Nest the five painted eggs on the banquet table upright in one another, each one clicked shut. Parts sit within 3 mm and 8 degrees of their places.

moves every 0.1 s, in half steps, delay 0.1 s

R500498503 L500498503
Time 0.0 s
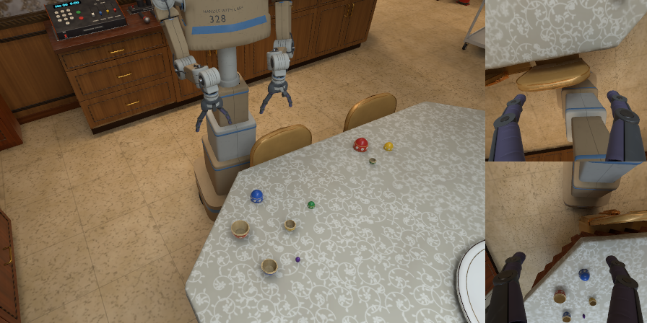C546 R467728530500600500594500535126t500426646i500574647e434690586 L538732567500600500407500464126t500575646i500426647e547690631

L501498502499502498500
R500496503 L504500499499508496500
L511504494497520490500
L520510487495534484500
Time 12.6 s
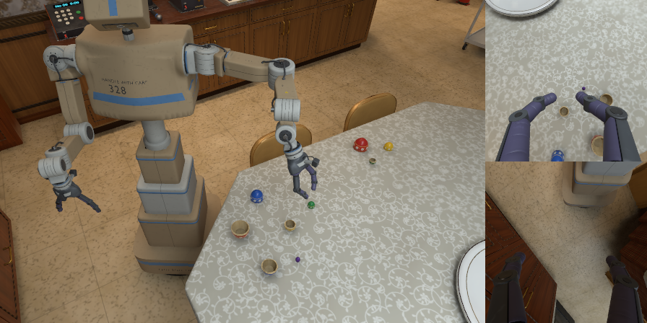C546 R343755436500600500600500498126t500426646i500574647e335714501 L558720431539587469437500422030t500524646i500477646e533650506

R498540501e499540496 L497538502e499546496
R498538504e501540494 L497538502e499546496
R498538504e502538496 L497536502e499546496
R500540503e502538496 L498538504e499546496
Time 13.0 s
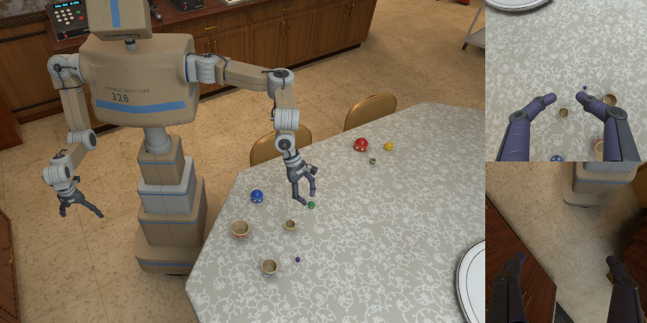C546 R343764436500600500600500498126t500426646i500574647e335723501 L557729431539587469437500422030t500524646i500477646e533660506

R498536501e501536494 L498534504e499542496
R498534501e501536494 L497532502e499540496
R497538502e501538494 L497536502e498544494
R497540502e500540497 L497538502e498546494
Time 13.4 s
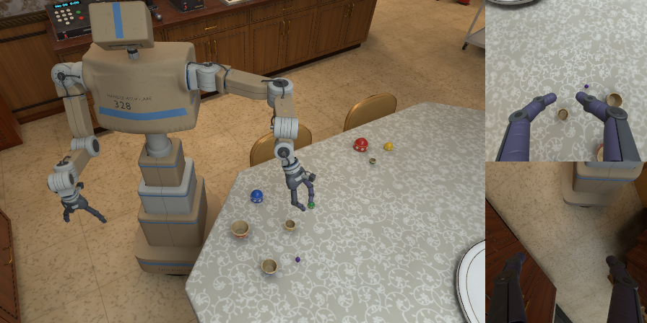C546 R343773436500600500600500498126t500426646i500574647e335732500 L557738431539587469437500422030t500524646i500477646e533670506

R500540503e499540496 L498540504e499546496
R500532503e501538494 L500532503e499542496
R497536502e501538494 L498534504e499544496
R498538501e501538494 L497534502e498544494
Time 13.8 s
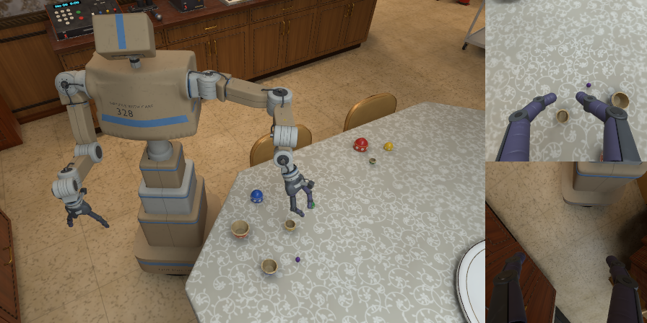C546 R343782436500600500600500498126t500426646i500574647e335741500 L558747431539587469437500422030t500524646i500477646e533679506

R498538501e501538494 L497536502e498544494
R498538501e502540496 L498536501e499546496
R498538504e502540496 L500538503e499548496
R498536504e502540496 L498536504e499546496
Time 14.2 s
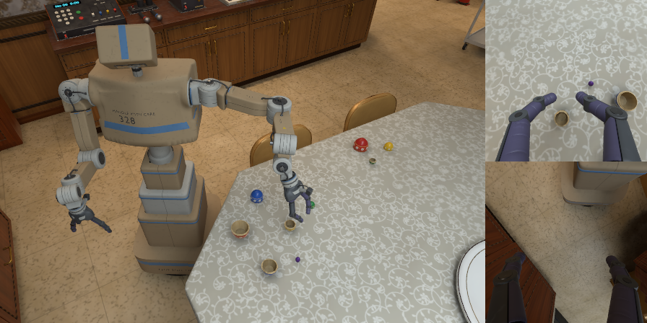C546 R343791436500600500600500498126t500426646i500574647e335750500 L557756431539587469437500422030t500524646i500477646e533689506

R498532501e501538494 L497528502e499544496
R498524501e501536492 L497522502e498540494
R498514501e498524494 L498514501e498530494
R498506501e496508495 L498504501e498516494
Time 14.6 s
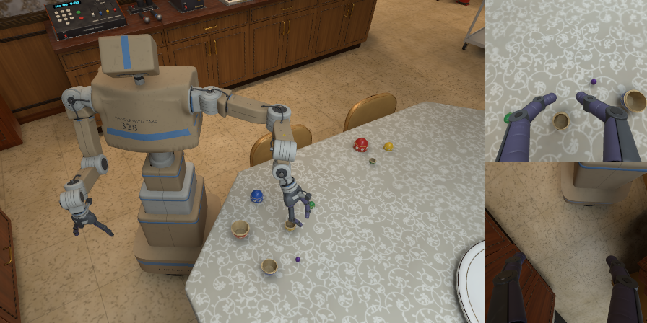C546 R343797436500600500600500498126t500426646i500574647e336759500 L557763431539587469437500422030t500524646i500477646e533698506

L497498502
hold
hold
L494510485500502500500
L491522464500504500500
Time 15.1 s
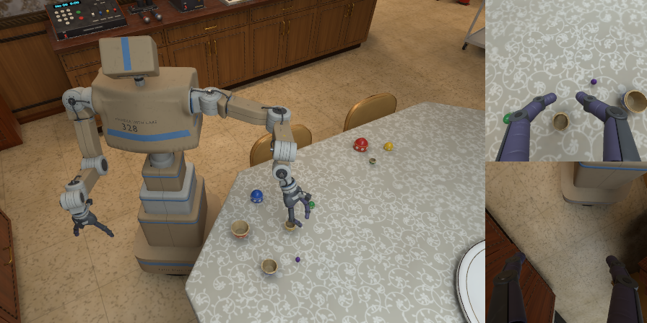C546 R343798436500600500600500498126t500426646i500574647e335760500 L557763431539587469437500422030t500524646i500477646e533700505

R498498501 L489532448500508500500
L486538438499510498500
L486540441499510498500
L486536445497508500500
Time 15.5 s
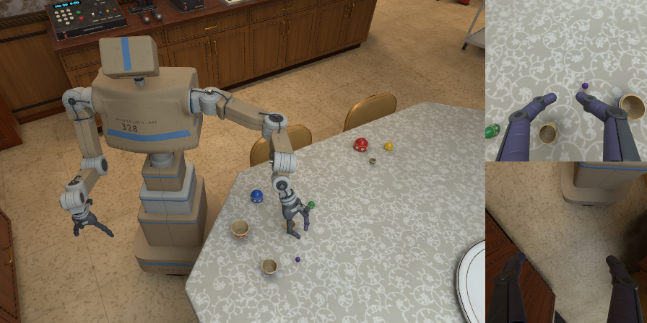C546 R343798436500600500600500498126t500426646i500574647e335760500 L555770420537587467433501426030t500524646i500477646e529703496

L487534452497508500500
L490530463499508498500
L492530473
L495526486
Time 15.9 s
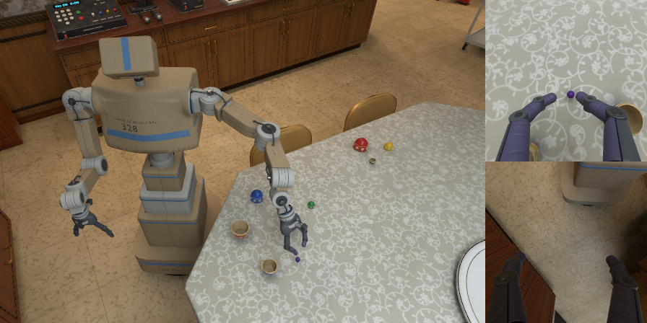C546 R343798436500600500600500498126t500426646i500574647e335761500 L553778409535587465429500430030t500524646i500477646e521707487

L495520496
L497514502
L497506502498500501500
hold
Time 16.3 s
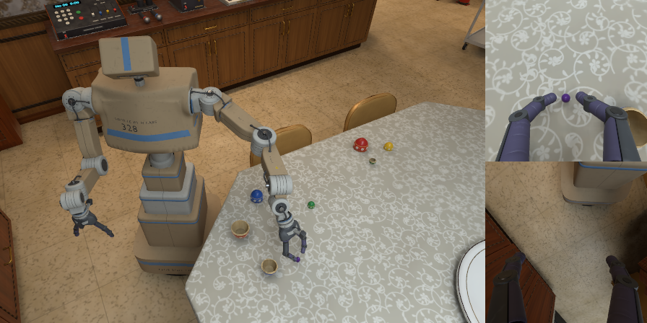C546 R343798436500600500600500498126t500426646i500574647e335761500 L553784407535586464428500430030t500524646i500477646e519709484

hold
L498496504
L498498504
L498502504
L496510505
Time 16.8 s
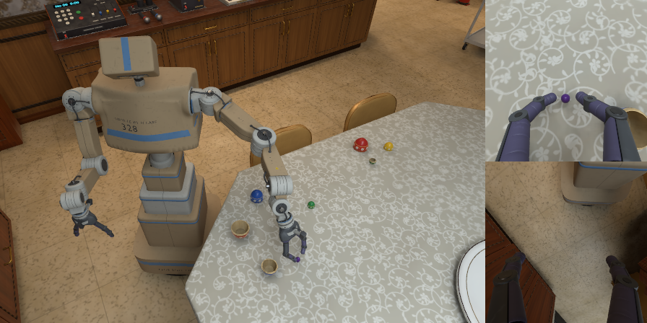C546 R343798436500600500600500498126t500426646i500574647e335761500 L553785407535587464428500430030t500524646i500477646e518710484

L496516505
L497520502
L498518504
L496514505
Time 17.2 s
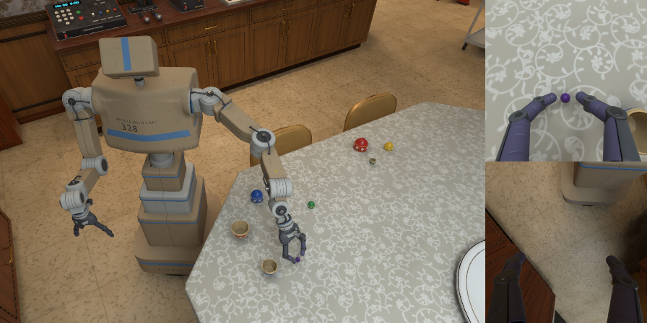C546 R343798436500600500600500498126t500426646i500574647e335761500 L553789407535587464428500430030t500524646i500477646e517712484

hold
L498498504
hold
hold
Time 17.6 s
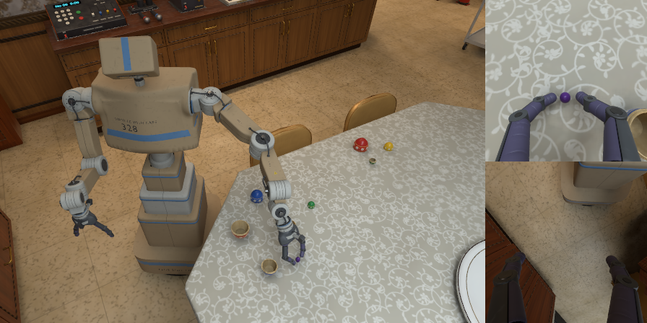C546 R343798436500600500600500498126t500426646i500574647e335761500 L553791407535587464428500430030t500524646i500477646e517713484

Lt500495500i500505500
hold
Lt500495500
Lt500495500i500505500
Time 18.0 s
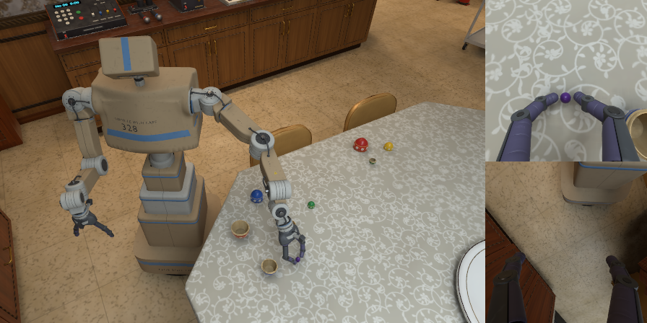C546 R343798436500600500600500498126t500426646i500574647e335761500 L553791407535587464428500430022t500519646i500481646e517713484

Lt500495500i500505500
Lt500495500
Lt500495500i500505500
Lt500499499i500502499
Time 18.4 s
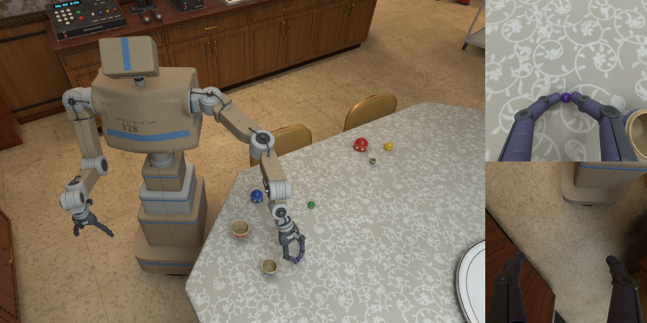C546 R343798436500600500600500498126t500426646i500574647e335761500 L553791407535587464428500430013t500515646i500484647e517713484

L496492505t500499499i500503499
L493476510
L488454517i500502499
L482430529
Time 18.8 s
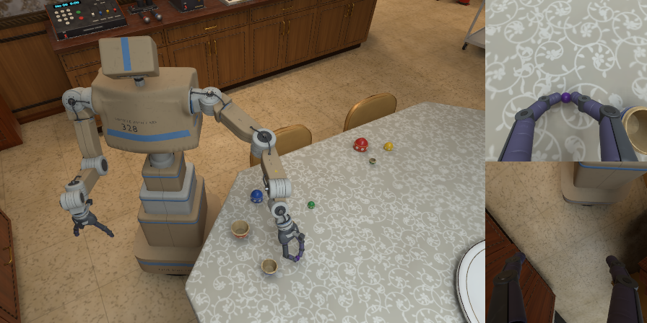C546 R343798436500600500600500498126t500426646i500574647e335761500 L552788408535587464428500430013t500515646i500485647e519712485

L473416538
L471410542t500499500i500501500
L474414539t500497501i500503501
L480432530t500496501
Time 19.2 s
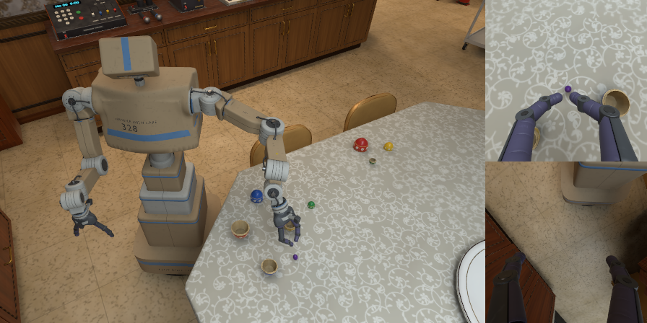C546 R343798436500600500600500498126t500426646i500574647e335761500 L547771415535586463428499430010t500513645i500487646e527705493

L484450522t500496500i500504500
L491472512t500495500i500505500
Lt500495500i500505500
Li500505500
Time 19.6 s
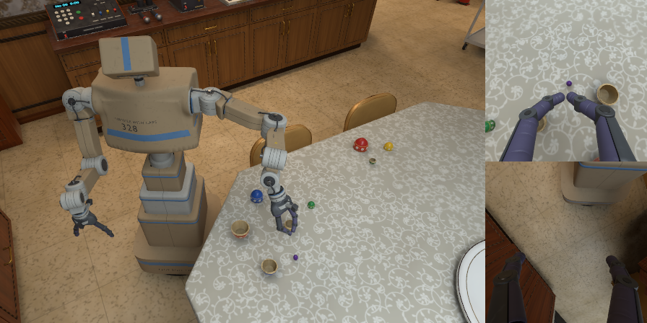C546 R343798436500600500600500498126t500426646i500574647e335760500 L545762419535586464428499430000t500508646i500491647e529701496

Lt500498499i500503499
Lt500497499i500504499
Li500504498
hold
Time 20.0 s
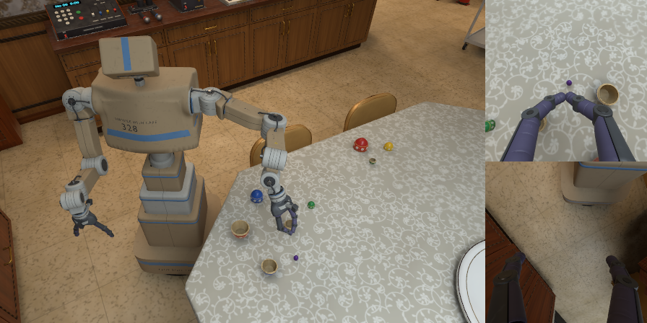C546 R343798436500600500600500498126t500426646i500574647e335761500 L545762419535587464428500430000t500506646i500493647e528701496

L500504497t500499499i500503499
L508520487t500506500i500496500
L513538478t500514500i500488500
L518548471t500516500i500485500
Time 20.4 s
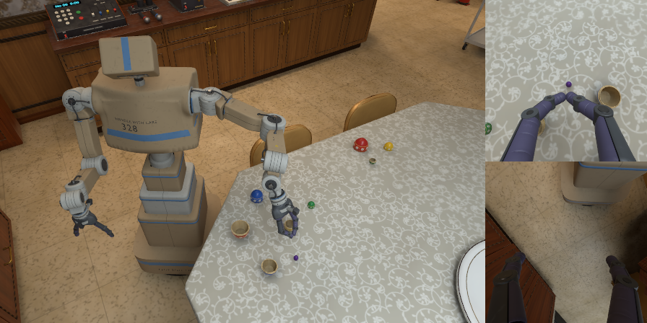C546 R343798436500600500600500498126t500426646i500574647e335761500 L546766417535587464428500430001t500509646i500492647e528702495

L518550471
L517548472
L512542479
L507534490
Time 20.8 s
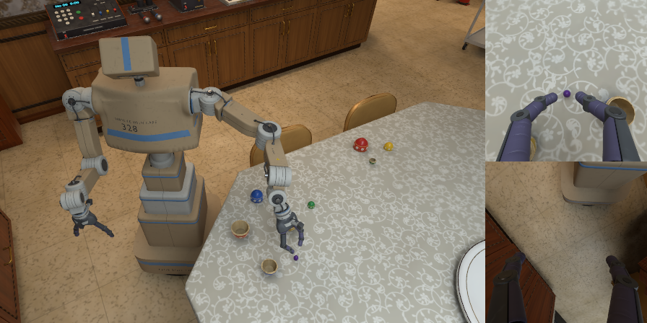C546 R343798436500600500600500498126t500426646i500574647e335761500 L550777410535587465429500430028t500523646i500478647e523706489

L502528496
L500518500
L498512504
hold
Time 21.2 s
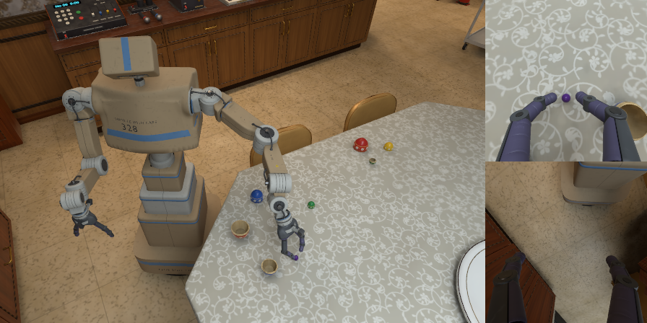C546 R343798436500600500600500498126t500426646i500574647e335761500 L551784409535587464428500430029t500523646i500478647e521709487

hold
hold
L497502502
L497510502
L497518502
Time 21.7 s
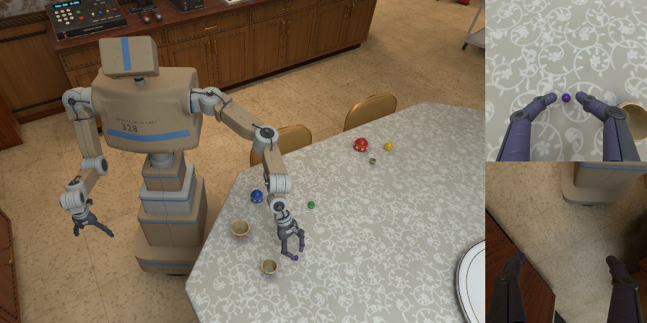C546 R343798436500600500600500498126t500426646i500574647e335761500 L551785409535587464428500430029t500523646i500478647e521710487

L498522504
L498518504
L498512504
hold
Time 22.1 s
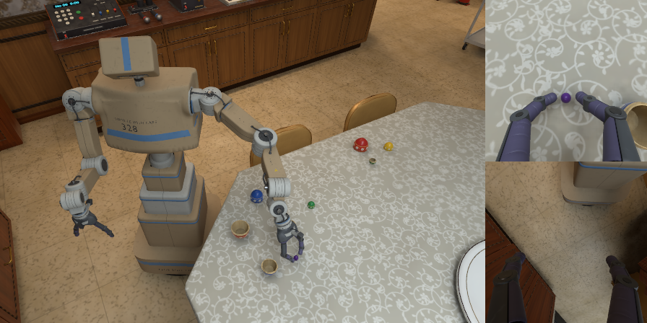C546 R343798436500600500600500498126t500426646i500574647e335761500 L551790409535587464428500430029t500523646i500478647e520712486

L497498502
hold
hold
Lt500494500i500506500
hold
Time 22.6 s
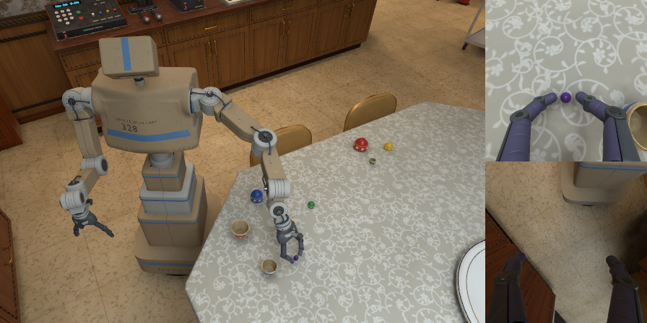C546 R343798436500600500600500498126t500426646i500574647e335761500 L551791409535587464428500430029t500523646i500478647e519713486

Lt500494500i500506500
Lt500494500i500506500
L498496504t500494500i500506500
Lt500494500i500506500
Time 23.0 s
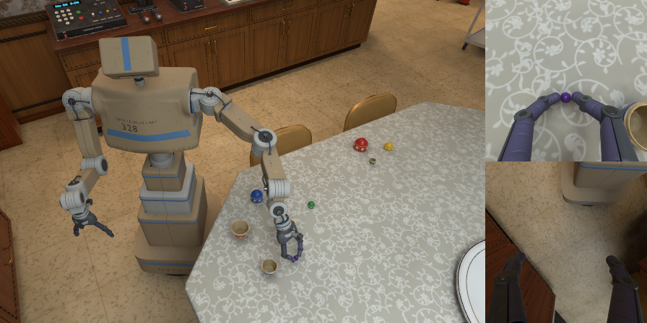C546 R343798436500600500600500498126t500426646i500574647e335761500 L551791409535587464428500430016t500516646i500484647e519713486

Lt500498499i500504498
hold
L498492504t500498498
L493474508
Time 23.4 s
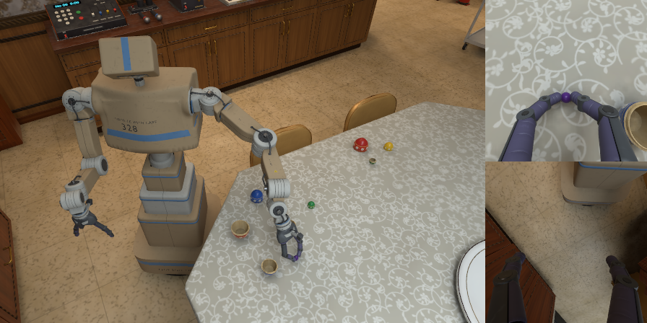C546 R343798436500600500600500498126t500426646i500574647e335761500 L551791409535587464428500430013t500515647i500486647e519713486

L491452514i500503499
L484432525
L477416532
L476410535
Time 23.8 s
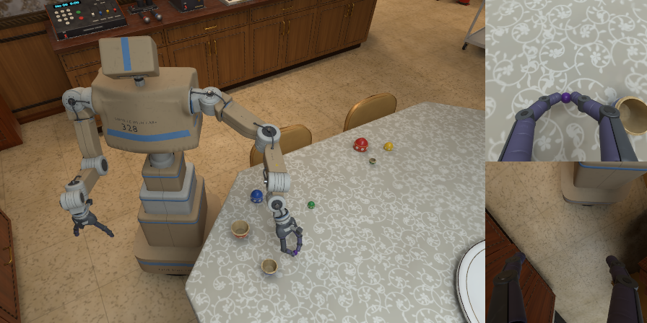C546 R343798436500600500600500498126t500426646i500574647e335761500 L549782411535586464428500430012t500515646i500485647e524709490

L478414534
L482432526
L488450517503500500500
L493472510
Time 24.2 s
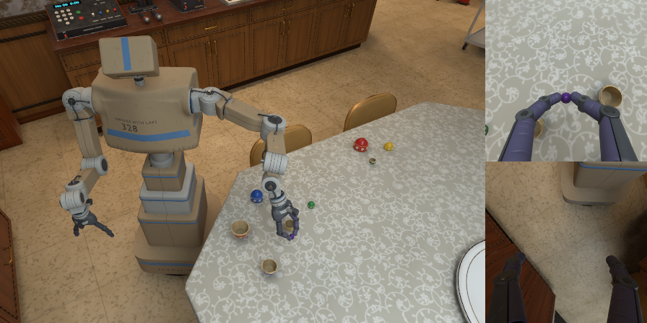C546 R343798436500600500600500498126t500426646i500574647e335761500 L545765418535586463428499430012t500514646i500485647e528702496

L496488505
hold
L497496502
hold
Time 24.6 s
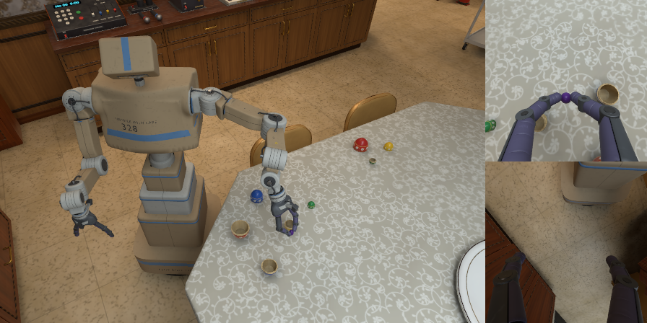C546 R343798436500600500600500498126t500426646i500574647e335761500 L545762419535587464428500430012t500514646i500485647e528701496

B495501500
B487504500
B478507500
B468510500
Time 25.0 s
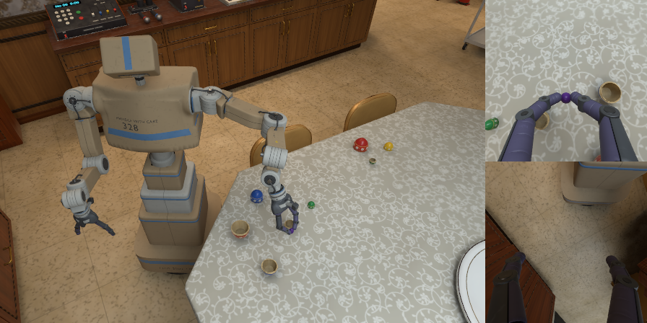C546 R344798439500600500600500498126t500426646i500574647e336761502 L546762422535587465428500430012t500514646i500485647e529701498

B460512500
B452515500
B446517500
B442518500
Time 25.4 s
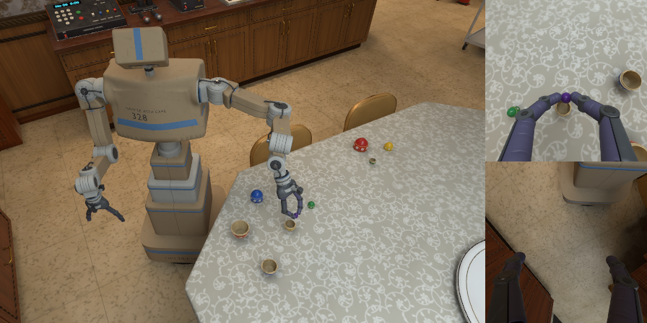C546 R351798458500600500600500498126t500426646i500574647e342761519 L552762441535587464428500430012t500514646i500485647e535701515

B438519501
B436520501
B435520500
B435520500
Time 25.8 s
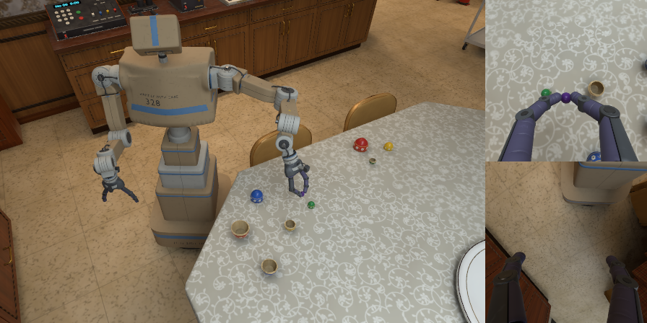C546 R360798485500600500600500498126t500426646i500574647e351761545 L561762468535587464428500430012t500514646i500485647e544701542

B436520500
B441518500
B445516500
B451515501
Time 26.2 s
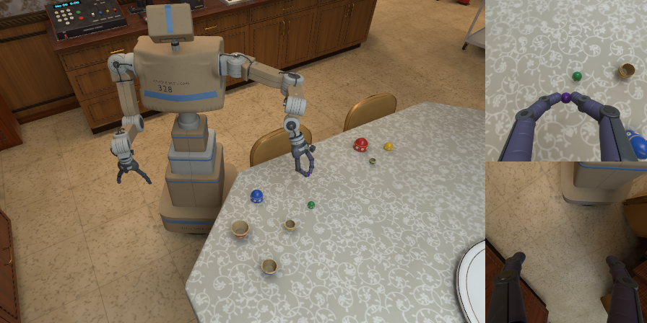C546 R369798512500600500600500498126t500426646i500574647e360760572 L570762495535587464428500430012t500514646i500485647e552701568

B458513501
B468510500
B476508500
B485505500
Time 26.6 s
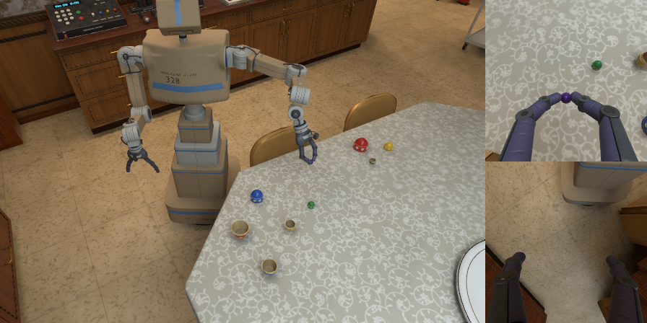C546 R374798529500600500600500498126t500426646i500574647e366760591 L576762512535587464428500430012t500514646i500485647e558701587

B493502500
B497504500
B495510500
B490517500
